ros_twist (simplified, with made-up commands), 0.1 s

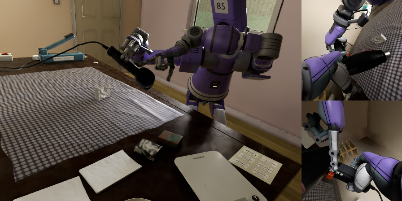R 477 -475 242, 67 -36 -64, 74 32 59, 44, tips 10 18 124, 24 77 126, 7 78 126, -10 43 55. L 430 -329 183, 38 -11 -92, -26 94 -22, 68, tips 19 -7 124, 27 -143 98, 5 -35 72, -9 -33 67. Camera 1246 -301 430, -91 -6 -41, -11 99 9

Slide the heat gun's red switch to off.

right_twist: {linear: {x: -0.003, y: -0.007, z: 0.002}, angular: {x: 0.00, y: 0.00, z: 0.00}}
right_gripper: {position: 0.029}
right_thumb: {thumb_x: 0.000, thumb_y: 0.000, thumb_z: 0.000}
right_index: {index_x: 0.000, index_y: 0.000, index_z: 0.000}
right_middle: {middle_x: 0.000, middle_y: 0.000, middle_z: 0.000}
right_ring: {ring_x: 0.000, ring_y: 0.000, ring_z: 0.000}
left_twist: {linear: {x: -0.052, y: 0.192, z: 0.065}, angular: {x: -0.13, y: 0.11, z: 0.10}}
left_gripper: {position: 0.067}
left_thumb: {thumb_x: 0.000, thumb_y: 0.000, thumb_z: 0.000}
left_index: {index_x: 0.000, index_y: 0.000, index_z: 0.000}
left_middle: {middle_x: 0.000, middle_y: 0.000, middle_z: 0.000}
left_ring: {ring_x: 0.000, ring_y: 0.000, ring_z: 0.000}
